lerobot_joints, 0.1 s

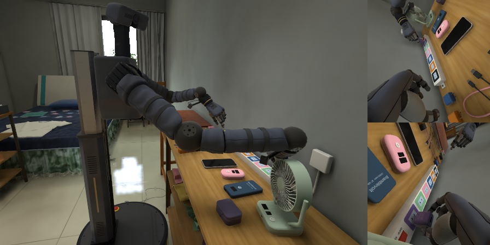R joints 49 41 -23 49 89 -77 -118, 661 -409 80, 53 2 -85, -2 100 1, 13, tips 15 31 123, 15 73 124, 7 45 62, -10 43 56, -22 42 51. L joints 58 29 -65 104 47 -61 -20, 574 17 138, 49 10 -86, -21 98 0, 27, tips 15 -17 125, 15 -76 125, 7 -43 74, -10 -40 66, -22 -39 59. Torso joints 677. Base. Camera 139 -950 442, 21 94 -28, 98 -21 3
{"right_j1.pos": 49.1, "right_j2.pos": 41.4, "right_j3.pos": -23.4, "right_j4.pos": 48.7, "right_j5.pos": 89.4, "right_j6.pos": -77.1, "right_j7.pos": -118.0, "right_grip.pos": 13, "right_thumb_x.pos": 14.8, "right_thumb_y.pos": 31.3, "right_thumb_z.pos": 122.9, "right_index_x.pos": 14.7, "right_index_y.pos": 73.2, "right_index_z.pos": 123.9, "right_middle_x.pos": 6.6, "right_middle_y.pos": 44.7, "right_middle_z.pos": 62.4, "right_ring_x.pos": -10.4, "right_ring_y.pos": 43.1, "right_ring_z.pos": 55.7, "right_little_x.pos": -21.9, "right_little_y.pos": 41.8, "right_little_z.pos": 50.6, "left_j1.pos": 58.1, "left_j2.pos": 29.1, "left_j3.pos": -64.6, "left_j4.pos": 103.9, "left_j5.pos": 47.3, "left_j6.pos": -60.5, "left_j7.pos": -20.3, "left_grip.pos": 29, "left_thumb_x.pos": 14.9, "left_thumb_y.pos": -17.4, "left_thumb_z.pos": 124.6, "left_index_x.pos": 15.2, "left_index_y.pos": -76.3, "left_index_z.pos": 125.4, "left_middle_x.pos": 6.6, "left_middle_y.pos": -43.2, "left_middle_z.pos": 74.3, "left_ring_x.pos": -9.7, "left_ring_y.pos": -40.3, "left_ring_z.pos": 66.3, "left_little_x.pos": -21.7, "left_little_y.pos": -39.2, "left_little_z.pos": 59.2, "t1.pos": 677.4, "forward.pos": 0.0, "left.pos": 0.0, "turn_left.pos": 0.0}

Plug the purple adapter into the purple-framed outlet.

{"right_j1.pos": 49.3, "right_j2.pos": 41.2, "right_j3.pos": -23.6, "right_j4.pos": 47.9, "right_j5.pos": 89.2, "right_j6.pos": -77.2, "right_j7.pos": -118.4, "right_grip.pos": 0, "right_thumb_x.pos": 20.9, "right_thumb_y.pos": 71.2, "right_thumb_z.pos": 101.8, "right_index_x.pos": 25.5, "right_index_y.pos": 18.1, "right_index_z.pos": 92.5, "right_middle_x.pos": 6.6, "right_middle_y.pos": 44.7, "right_middle_z.pos": 62.3, "right_ring_x.pos": -10.6, "right_ring_y.pos": 43.4, "right_ring_z.pos": 55.6, "right_little_x.pos": -21.1, "right_little_y.pos": 41.0, "right_little_z.pos": 51.4, "left_j1.pos": 58.2, "left_j2.pos": 29.0, "left_j3.pos": -64.6, "left_j4.pos": 103.7, "left_j5.pos": 47.3, "left_j6.pos": -60.5, "left_j7.pos": -20.4, "left_grip.pos": 28, "left_thumb_x.pos": 14.8, "left_thumb_y.pos": -17.6, "left_thumb_z.pos": 124.6, "left_index_x.pos": 15.1, "left_index_y.pos": -76.5, "left_index_z.pos": 125.4, "left_middle_x.pos": 6.6, "left_middle_y.pos": -43.2, "left_middle_z.pos": 74.4, "left_ring_x.pos": -9.8, "left_ring_y.pos": -40.2, "left_ring_z.pos": 66.0, "left_little_x.pos": -21.6, "left_little_y.pos": -39.3, "left_little_z.pos": 59.3, "t1.pos": 677.3, "forward.pos": -0.1, "left.pos": 0.0, "turn_left.pos": 0.0}
